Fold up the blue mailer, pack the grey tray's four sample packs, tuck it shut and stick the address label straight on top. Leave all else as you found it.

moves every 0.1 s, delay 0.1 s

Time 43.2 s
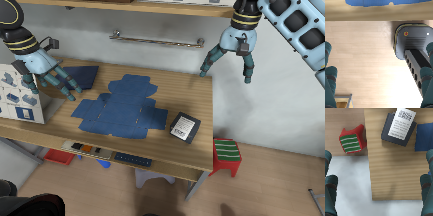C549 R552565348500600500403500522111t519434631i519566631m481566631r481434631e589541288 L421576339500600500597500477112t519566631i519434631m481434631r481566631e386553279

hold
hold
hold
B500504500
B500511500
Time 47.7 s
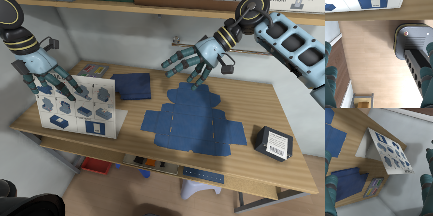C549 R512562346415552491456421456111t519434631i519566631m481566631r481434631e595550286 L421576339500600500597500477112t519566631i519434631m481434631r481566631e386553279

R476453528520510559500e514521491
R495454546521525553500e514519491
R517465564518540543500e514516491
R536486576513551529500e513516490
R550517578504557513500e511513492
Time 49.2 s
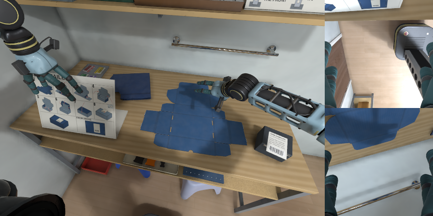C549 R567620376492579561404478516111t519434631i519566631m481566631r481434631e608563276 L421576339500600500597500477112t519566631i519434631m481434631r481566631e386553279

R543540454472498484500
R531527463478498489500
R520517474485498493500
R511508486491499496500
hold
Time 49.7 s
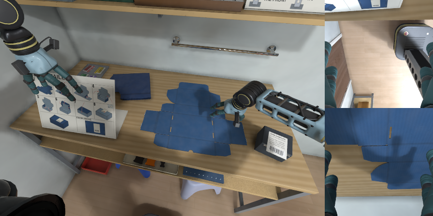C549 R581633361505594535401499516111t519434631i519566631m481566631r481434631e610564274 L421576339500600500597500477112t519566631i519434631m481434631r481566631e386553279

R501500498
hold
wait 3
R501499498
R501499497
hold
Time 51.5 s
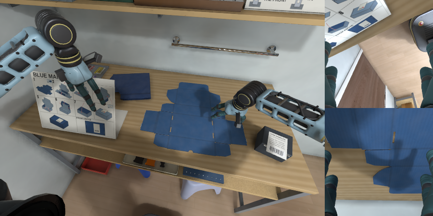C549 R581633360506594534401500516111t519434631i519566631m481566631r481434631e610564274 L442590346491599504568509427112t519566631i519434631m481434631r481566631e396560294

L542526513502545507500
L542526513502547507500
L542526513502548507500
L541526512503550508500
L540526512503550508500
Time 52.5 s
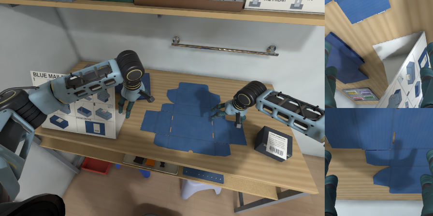C549 R581633360506594533401500516111t519434631i519566631m481566631r481434631e610564274 L478613360489596527432513428112t519566631i519434631m481434631r481566631e417568310

L540526513502543507500e526512508
L540526513502541506500e528511508
L540526514502537505500e529508508
L540526514502535505500
L540526514502532504500
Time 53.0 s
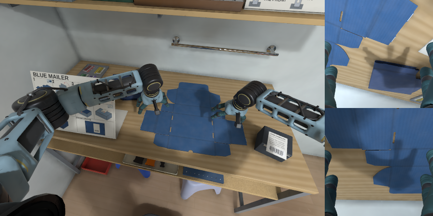C549 R581633360506594533401500516111t519434631i519566631m481566631r481434631e610564274 L497625367499594533402505483112t519566631i519434631m481434631r481566631e430572314

L537524513502529504500
L525517509501519502500
L512508504501510501500
L502502500
hold
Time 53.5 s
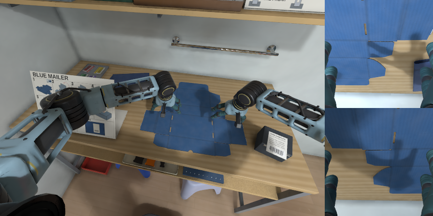C549 R581633360506594533401500516111t519434631i519566631m481566631r481434631e609564274 L509633371505594534401499516112t519566631i519434631m481434631r481566631e439574315

hold
hold
hold
hold
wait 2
Lt500512494i500488494m500488494r500512494
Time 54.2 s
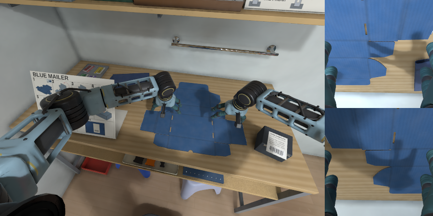C549 R581633360506594533401500516111t519434631i519566631m481566631r481434631e609564274 L509633371505594534401500516112t519566631i519434631m481434631r481566631e439574315

Lt500522487i500486493m500486493r500514493
Lt500523486i500486493m500486493r500514493
Lt500515490i500487492m500487492r500513492
Lt500507495i500487491m500487491r500513491
Li500489491m500489491r500511491
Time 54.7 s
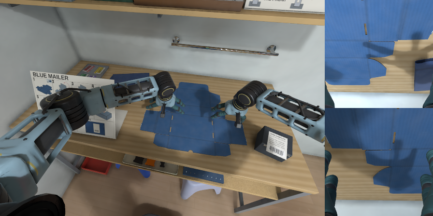C549 R581633360506594533401500516111t519434631i519566631m481566631r481434631e609564274 L509633371505594534401500516112t519592616i519413620m481413620r481587620e439574315

Li500493494m500493494r500507494
hold
hold
Rt500488494i500511495m500511495r500489495
Rt500478487i500514493m500514493r500486493
Rt500477486i500514493m500514493r500486493
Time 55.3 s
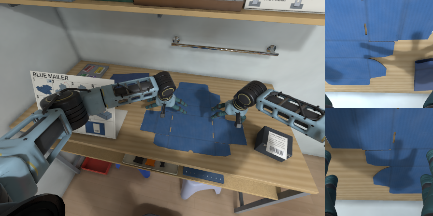C549 R581633360506594533401500516111t519428628i519571629m481571629r481429629e609564274 L509633372505594534401500516112t519592615i519408615m481408615r481592615e439574315

Rt500485489i500513492m500513492r500487492
Ri500513491m500513491r500487491
Ri500511491m500511491r500489491
hold
hold
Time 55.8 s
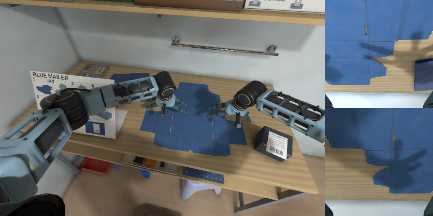C549 R581633360506594533401500516111t519408615i519589617m481589617r481411617e609564274 L509633372505594534401500516112t519592615i519408615m481408615r481592615e439574315

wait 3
R499499499
hold
hold
R494521507 L506521505
R490542515 L512542512
R488555518 L515554514
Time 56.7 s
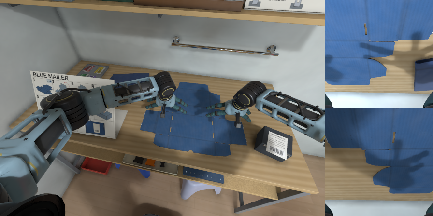C549 R580637362506594533401500516111t519409615i519592615m481592615r481408615e606567277 L510637373505594534401500516112t519592615i519408615m481408615r481592615e443576315

R490552516 L513552512
R492545509501501500500 L508545506
R495537503 L504537502
R497529499 L501529499
R499522499501500500500 L500522498
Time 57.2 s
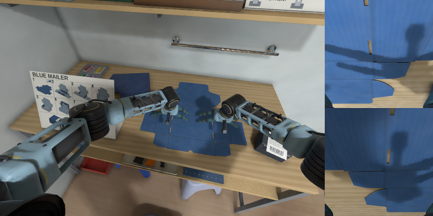C549 R576658367505594533401500517111t519409615i519592615m481592615r481408615e593577280 L514657377505594533401500516112t519592615i519408615m481408615r481592615e456583311

R499515499 L499516498
R499510499 L500511499
R499505498
Rt500499500
Ri500499502
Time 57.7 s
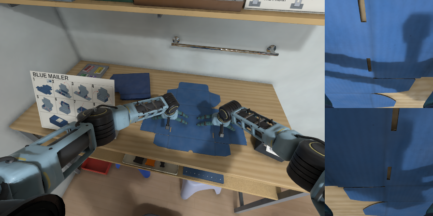C549 R576663367505594534401500516111t518408615i519592615m481592615r481408615e590580281 L514663377505594534401500516112t518592615i519408615m481408615r481592615e458585310

Ri500496504 Lt500498501
Rt501501501 Li500501501
Rt501502501 L499500498t501496502
R498503496i500497503 L497502496t501496503i500502502
R495504491t501503502i500498502 L494503492t501499501
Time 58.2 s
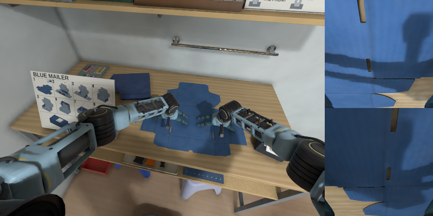C549 R576663367505594534401499516111t519407614i519592616m481592615r481408615e590580281 L514663377505594534401500516112t518590616i519407615m481408615r481592615e458585310

R487505481 L488504483500501499500
R481504470500501500500t500501501i500503497e519498490 L482503474t500502499i500501501e463503501
R477504464500502500500i500504496e521497489 L478503468t500502499
R478504462t501502502 L478503467500501500500t501500500i500503502
R480503463t502504504 L480502466499502500500t501498502
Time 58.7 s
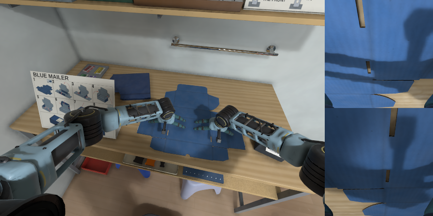C549 R570664358506594534402500518111t518407614i519595612m481592615r481408615e598579277 L509664369506594534401500517112t518594614i519406614m481408615r481592615e443586310

R482502462500502501500t503507506 L482502466t502497503i500505504
R484502462t503508507 L484502465t502496504i500506506
R485502461500502501500t503509508 L485502465500501500500
R486503460t503508507 L487502464500502500500t500499500i500500501
R486503460500502502500 L488503464
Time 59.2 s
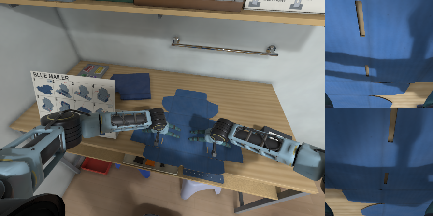C549 R563664340508594534402502520111t519408615i519597611m481592615r481408615e605579272 L501664353507594534402500520112t519593615i519408615m481408615r481592615e430587307

R487503460t502507506 L489503464499502500500t499498501i500496496
R488503460500503503500t501506505e511502487 L489503464t500494504
R488503460t500503501 L489503464500501500500t501497502
R488503463t499499499 L489502466500501500500t502500500
R491503474500502502500t499503501 L493502475t504505496
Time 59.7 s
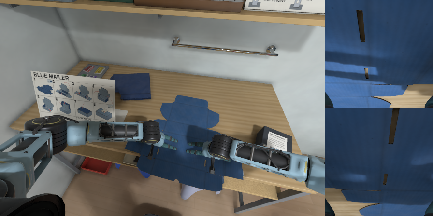C549 R558664325509594534402501522111t519407614i519597611m481592615r481408615e610580266 L497664339507594534403499522112t517590616i519404612m481408615r481592615e422588303

R495502486t499506504 L496502487t505505496
Lt505503498
Rt503501501 Lt503499501
Lt499496504
Lt496492507
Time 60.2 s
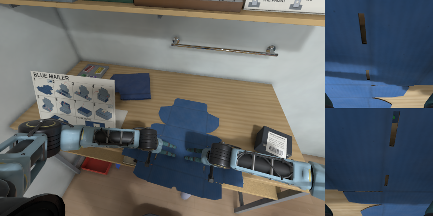C549 R557664320509594533403501523111t517409615i519597611m481592615r481408615e610580266 L496665334507594533403500523112t522596612i519404611m481408615r481592615e420588302

R499502499501500502500 Lt493492507
R500502500501499502500 L500501499500499499500
R501502502 L501501500500498499500t500498502i500502502
R501502503500498501500 L500501500500498499500t504498502
R501503504 L500501500500498499500t507498502i500501501
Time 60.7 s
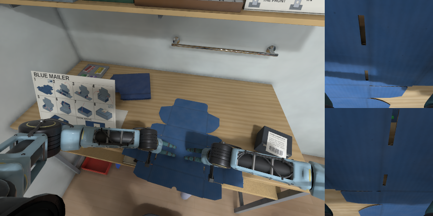C549 R557664321508594533402501522111t519407614i519597611m481592615r481408615e611580266 L496664334507594533402499521112t516593614i519404611m481408615r481592615e421588303

R501503505501498502500 L500501499500498499500t508496503i500501501e500498502
Lt507495504i500502502
R501502502501499502500 Lt504495503
Lt500496503
Lt496496503i500503503
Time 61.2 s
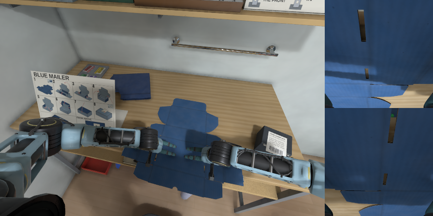C549 R557664322508594533402501520111t520407614i519597610m481592615r481408615e610580266 L495664334506594534402499520112t523593614i519405612m481408615r481592615e421587303

Lt493495504
R501501500t499501501i500498502 L501500500t496476515i500528517m500523514r500476514
R501495500t499500500i500499501 L501491500t500462517i500541519m500538516r500462516
R501488500t501500500i500500499 L502481499501501500500
R501483501t501500500i500501499 L507478489506508503500t502472508m500522505r500477505
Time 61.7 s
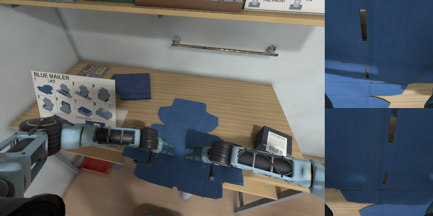C549 R557663323507594533402500520111t519407614i519596612m481592615r481408615e611579266 L496662334506594533402500519112t517574626i519423624m481432629r481568629e420586304

R501482501t500511509i500489510m500490508r500510508 L515477477512517506500t501481503i500520504m500515501r500485501
R503483503501500503500t499518513i500482514m500483512r500517512 L525477462520526509500t500487500i500515501m500513500r500487500
R506484507501501505500t499520513i500477516m500480513r500520513 L532480453525531511500t500487500i500513500m500512500r500488500
R511485513501502508500t499515508i500481511m500484509r500516509 L535485448527529510500t500488500i500512500m500512500r500488500
R516486518502503510500t499510505i500487507m500489506r500511506 L535490450525522506500t500487500i500512500m500512500r500488500
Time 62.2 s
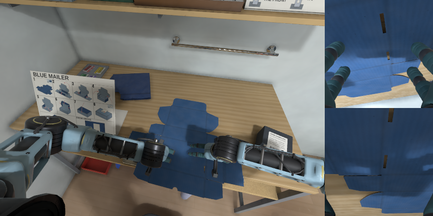C549 R558656324503594534402496520111t519425627i519578626m481576626r481424626e615576263 L505652321509584553414480547072t519543631i519454631m481455631r481544631e428589305

R520487524502504513500i500492504m500493503r500507503 L532496456520506494500t500495500i500512500m500512500r500489500
R523488528503505515500t500503502i500495502r500504502 L527501462515490481500t500495500i500505500m500505500r500495500e531530481
R525488532503506518500t500502501 L521506468509478471500t500497500i500505500m500505500r500495500e524532474
R528489535504506520500 L517508474505474469500t500495499i500507499m500507499r500493499
R531491537504506521500i500499500r500501500 L511509483503480477500t500486497i500521495m500521495r500479495
